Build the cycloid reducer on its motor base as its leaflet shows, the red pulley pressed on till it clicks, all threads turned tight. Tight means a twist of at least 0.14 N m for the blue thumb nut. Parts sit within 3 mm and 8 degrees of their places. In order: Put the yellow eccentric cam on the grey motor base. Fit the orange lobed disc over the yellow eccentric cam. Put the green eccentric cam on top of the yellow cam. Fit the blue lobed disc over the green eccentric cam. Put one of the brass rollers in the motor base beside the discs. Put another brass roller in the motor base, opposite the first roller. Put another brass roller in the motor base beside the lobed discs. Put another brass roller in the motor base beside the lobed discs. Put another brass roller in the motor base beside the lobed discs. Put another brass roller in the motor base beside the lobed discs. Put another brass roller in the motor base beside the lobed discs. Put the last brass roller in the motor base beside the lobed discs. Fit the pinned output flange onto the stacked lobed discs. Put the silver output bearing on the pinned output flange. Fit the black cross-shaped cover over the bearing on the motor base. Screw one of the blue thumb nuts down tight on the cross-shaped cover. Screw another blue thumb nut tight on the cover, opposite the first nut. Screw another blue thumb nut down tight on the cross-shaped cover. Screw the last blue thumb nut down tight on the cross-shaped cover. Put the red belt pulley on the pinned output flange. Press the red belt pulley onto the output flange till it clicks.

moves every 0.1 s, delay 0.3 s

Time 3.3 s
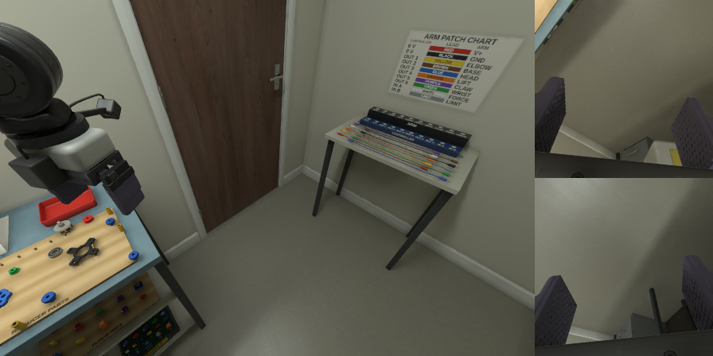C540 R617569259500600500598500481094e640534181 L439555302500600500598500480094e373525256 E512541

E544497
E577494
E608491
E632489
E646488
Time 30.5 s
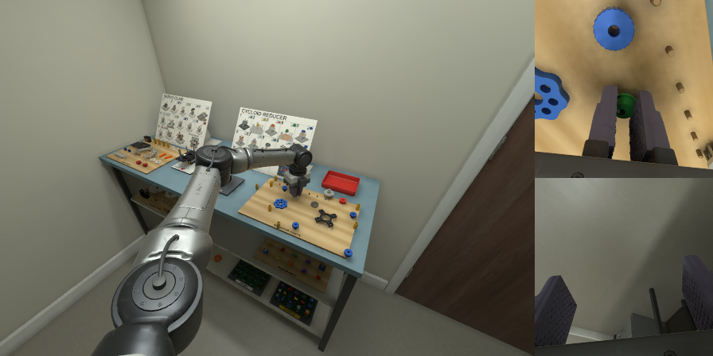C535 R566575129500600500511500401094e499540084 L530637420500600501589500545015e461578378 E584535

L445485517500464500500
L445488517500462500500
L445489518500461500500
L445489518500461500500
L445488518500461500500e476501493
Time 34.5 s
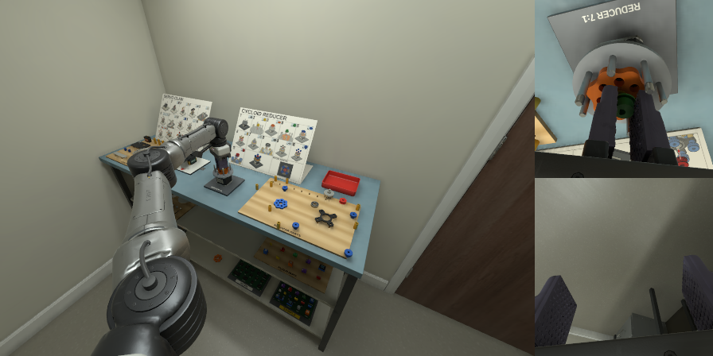C535 R566575129500600500511500401094e499540084 L450621446500600500439500579015e423576369 E584535

hold
hold
hold
hold
L500489500
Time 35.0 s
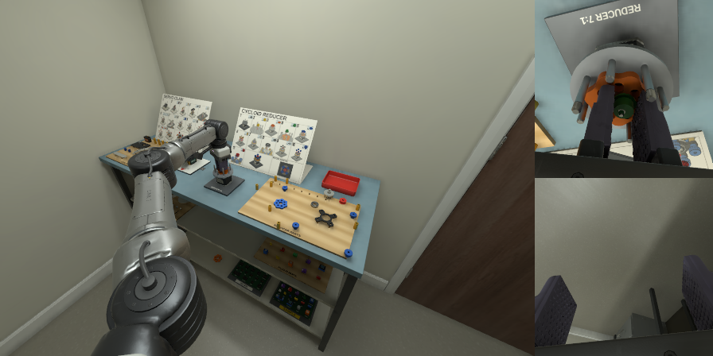C535 R566575129500600500511500401094e499540084 L450623446500600500439500579019e423577369 E584535

L501478500500501500500
L504477498500504500500
L510483494500510501500
L521492486500525501500
L533499478500539500540
L536504475499548500540e495505497
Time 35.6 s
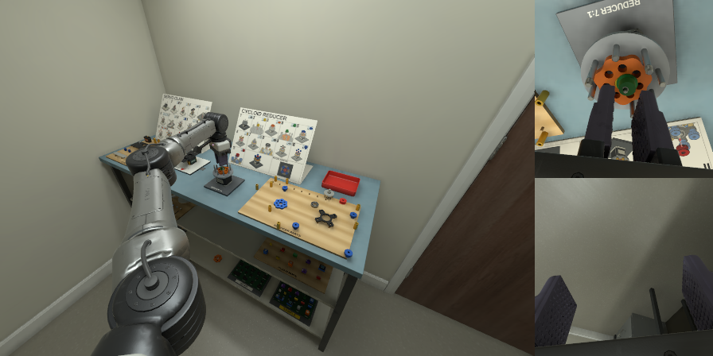C535 R566575129500600500511500401094e499540084 L451615445500600501442500582019e423574368 E584535

L535506477499552500540
L533506479499554500540
L531505479500554500540
L529506480500554500537
L528506481499554500500e505505503
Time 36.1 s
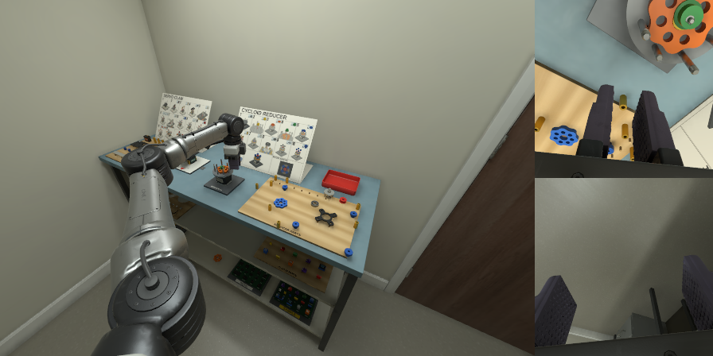C535 R566574129500600500511500401094e499539084 L468614434500600500520500598025e421574367 E584535

L529505481499554500500
L529505481499554500500
L528506481500554500500
L529505481500554500500e509502504
L531506480499554500500e513505506
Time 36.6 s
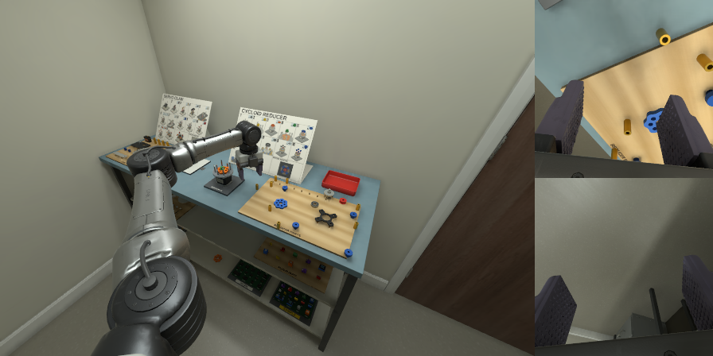C535 R566575129500600500511500401094e499539084 L485618423500600500594500533067e423575369 E584535

L532508479499553500500
L533514478500552500500
L531520479500549500500
L522523485500537500500
L510521493500523500500
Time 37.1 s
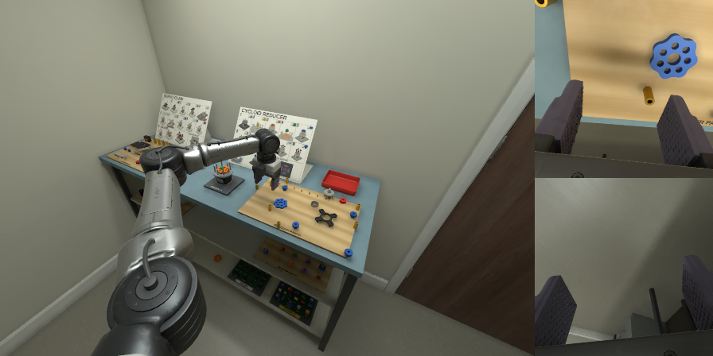C535 R566574129500600500511500401094e499539084 L503623411500600500571501429067e431575372 E584535

L503512498500511500500
L500504500
L500500500
hold
hold
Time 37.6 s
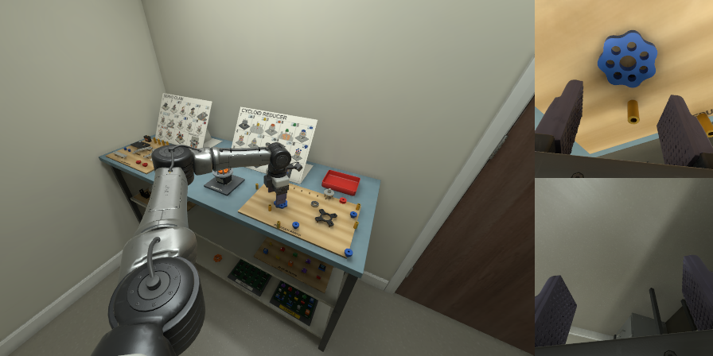C535 R566574129500600500511500401094e499539084 L509631407500600501538501407067e435575374 E584535

hold
L499511500
L499522500
L500525500e503504502
L501522500
L501513500
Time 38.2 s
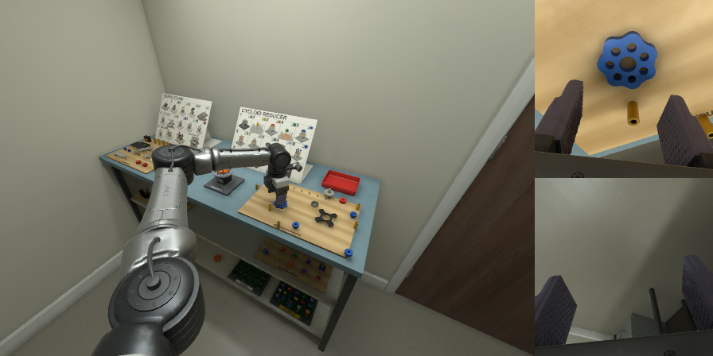C535 R566575129500600500511500401094e499539084 L509634407500600501538501408067e436575374 E584535

hold
hold
L499500500500500500486
hold
hold
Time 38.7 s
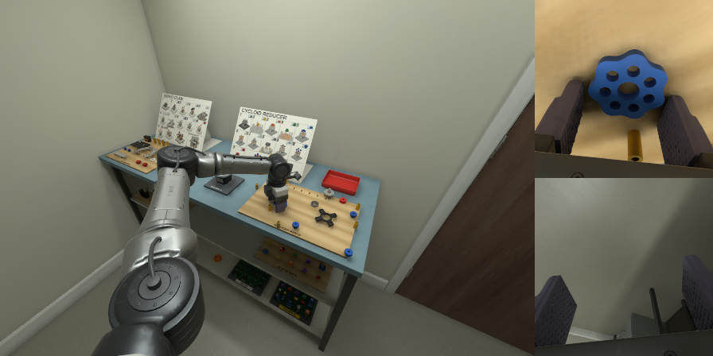C535 R566574129500600500511500401094e499539084 L509642407500600501538501408067e437576374 E584535

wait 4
L500500500500500500495
hold
hold
L500489501499501500500
L498478502499503500500
L489469508500506499500
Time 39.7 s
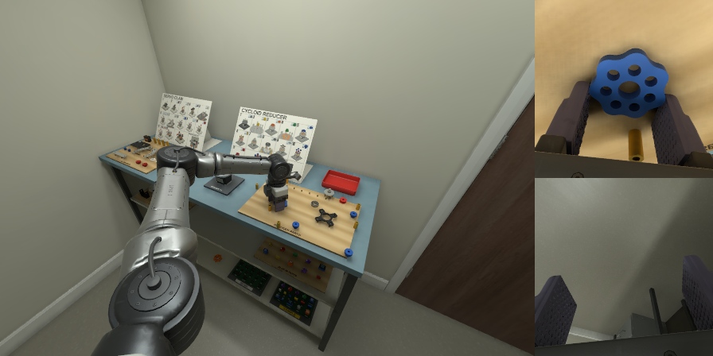C535 R566574129500600500511500401094e499539084 L509642407500600501538501407056e437576374 E584535

L478465514500510500500
L466470522500514500500e478500492
L459477527500516500500e480501492
L455483530500518500500e480499491
L454486530501520501500e483498492
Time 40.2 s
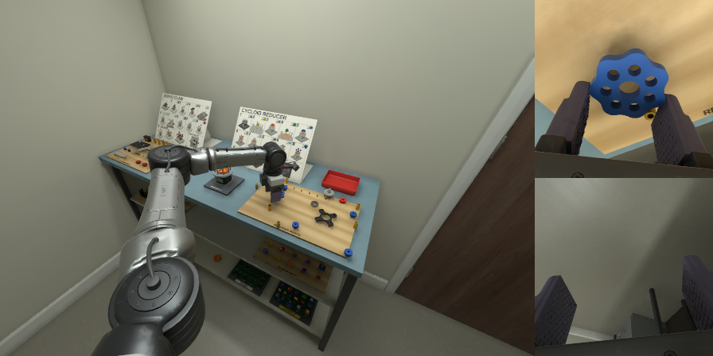C535 R566574129500600500511500401094e498539084 L502628411500600500526500404056e430575371 E584535

L454486531501521501500e488498494
L454487531500521500500e490499495
L454486531500520500500
L454487530501520500500
L454488530501519501500
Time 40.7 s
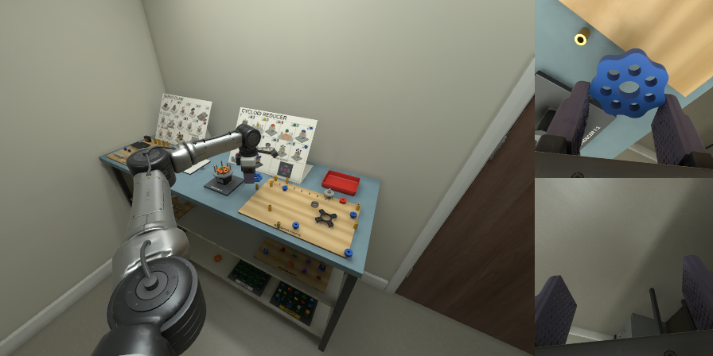C535 R566575129500600500511500401094e499540084 L480620426500600500494500400056e422575368 E584535

L455488530501516501500
L461492527500512500500
L468498521500509500500
L481506513501506501500
L492511506
